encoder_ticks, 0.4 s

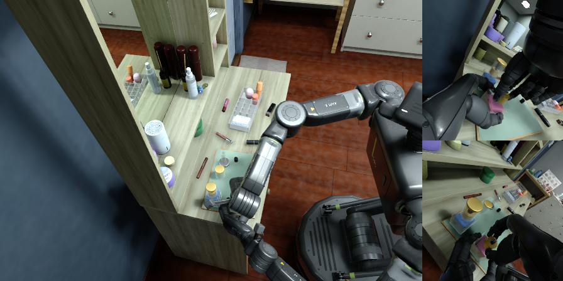R joints 105 -11 -101 55 -100 115 -33, 550 22 88, 1 0 -100, 9 -100 0, 23, tips 12 27 124, 24 65 125, 6 66 125, -10 40 58, -22 40 52. L joints 53 41 -57 96 -82 23 -147, 550 27 55, -14 -93 -34, -99 15 0, 47, tips 15 -16 124, 24 -78 126, 6 -78 125, -10 -43 56, -22 -41 51. Torso joints 175. Base. Camera 534 505 1154, 8 -56 -82, -100 -2 -9
3237,1922,904,2673,915,3356,1671,23,12,27,124,24,65,125,6,66,125,-10,40,58,-22,40,52,2649,2514,1402,3137,1120,2315,380,47,15,-16,124,24,-78,126,6,-78,125,-10,-43,56,-22,-41,51,175,0,0,2048

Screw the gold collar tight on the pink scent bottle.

3262,2015,899,2896,817,3256,1487,22,15,29,125,24,65,125,6,66,126,-10,40,64,-21,39,58,2650,2515,1400,3138,1117,2313,384,32,17,-33,121,24,-69,124,5,-70,123,-10,-43,56,-22,-41,50,175,0,0,2048
